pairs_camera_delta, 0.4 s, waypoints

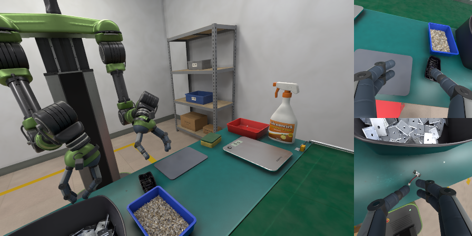R -288 227 467, -9 100 0, -87 -8 -50, 12, tips 0 -15 145, 12 14 147, -12 14 147. L -74 122 587, 48 81 -33, -76 21 -61, 73, tips 0 46 146, 12 -44 147, -12 -45 146. Camera 390, -9 -94 -33

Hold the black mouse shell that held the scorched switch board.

R: position x=+1 y=+0 z=+0 rotation rx=+0.2 ry=+0.0 rz=+0.2 grip=+1 thumb thumb_x=+0 thumb_y=+0 thumb_z=+0 index index_x=+0 index_y=-1 index_z=-1 middle middle_x=+0 middle_y=+0 middle_z=+0 | L: position x=-54 y=+37 z=-23 rotation rx=+1.5 ry=+13.7 rz=-0.8 thumb thumb_x=+0 thumb_y=+0 thumb_z=+0 index index_x=+0 index_y=+0 index_z=+0 middle middle_x=+0 middle_y=+0 middle_z=+0
